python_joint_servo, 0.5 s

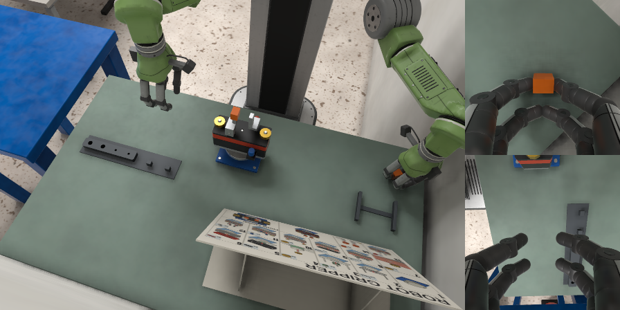R joints 0 -6 54 69 110 159 110, 504 -196 989, 0 0 -100, 100 0 0, 33, tips 18 -25 147, 18 24 146, -18 24 146, -18 -24 146. L joints 31 6 25 61 143 113 56, 462 425 819, 0 0 -100, -56 83 0, 18, tips 18 17 146, 18 -16 146, -18 -5 143, -18 6 143. Torso joints 800. Base. Camera 933 111 1603, -46 -15 -88, -30 95 -1
right.servo_j([-0.002, -0.102, 0.947, 1.200, 1.921, 2.781, 1.925])
right.gripper.move(0.033)
right.move_thumb(0.018, -0.025, 0.147)
right.move_index(0.018, 0.024, 0.146)
right.move_middle(-0.018, 0.024, 0.146)
right.move_ring(-0.018, -0.024, 0.146)
left.servo_j([0.540, 0.110, 0.441, 1.062, 2.496, 1.973, 0.977])
left.gripper.move(0.018)
left.move_thumb(0.018, 0.017, 0.146)
left.move_index(0.018, -0.016, 0.146)
left.move_middle(-0.018, -0.005, 0.143)
left.move_ring(-0.018, 0.006, 0.143)
torso.move(0.800)
base.move(0.000, 0.000, 0.000)

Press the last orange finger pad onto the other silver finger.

right.move_thumb(0.019, -0.026, 0.146)
right.move_ring(-0.018, -0.024, 0.147)
left.servo_j([0.425, -0.059, 0.681, 1.238, 2.262, 2.355, 0.997])
left.gripper.move(0.002)
left.move_thumb(0.018, 0.002, 0.140)
left.move_index(0.018, 0.004, 0.137)
left.move_middle(-0.018, 0.005, 0.138)
left.move_ring(-0.018, -0.004, 0.138)
